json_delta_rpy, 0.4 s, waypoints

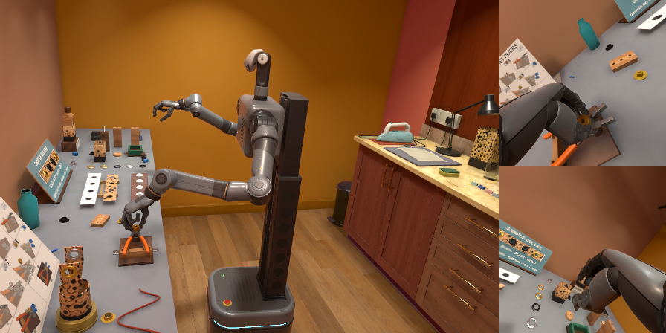R 527 -396 310, 57 -9 -82, 80 -14 58, 26, tips 16 25 124, 25 68 124, 6 68 124, -13 40 66. L 570 393 74, 0 1 -100, -99 -15 0, 18, tips 18 -30 123, 25 -63 124, 6 -65 124, -13 -41 58. Base. Camera 421 1690 809, -19 -92 -34, -98 17 9

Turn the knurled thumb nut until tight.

{"right": {"position": {"x": 0.7, "y": 0.3, "z": -0.2}, "rotation": {"roll": 0.0, "pitch": 0.1, "yaw": 0.0}, "thumb": {"thumb_x": 0.0, "thumb_y": 0.1, "thumb_z": 0.0}, "index": {"index_x": 0.2, "index_y": -0.6, "index_z": 0.0}, "middle": {"middle_x": 0.0, "middle_y": 0.1, "middle_z": 0.0}, "ring": {"ring_x": -0.2, "ring_y": -0.2, "ring_z": -0.6}}, "left": {"position": {"x": -0.9, "y": 2.1, "z": -2.2}, "rotation": {"roll": -0.4, "pitch": 0.3, "yaw": -45.2}, "grip": 0.03, "thumb": {"thumb_x": 0.0, "thumb_y": -14.5, "thumb_z": -4.5}, "index": {"index_x": -1.0, "index_y": 7.8, "index_z": -2.2}, "middle": {"middle_x": 0.0, "middle_y": 8.0, "middle_z": -3.0}, "ring": {"ring_x": 0.0, "ring_y": -1.0, "ring_z": -1.0}}}
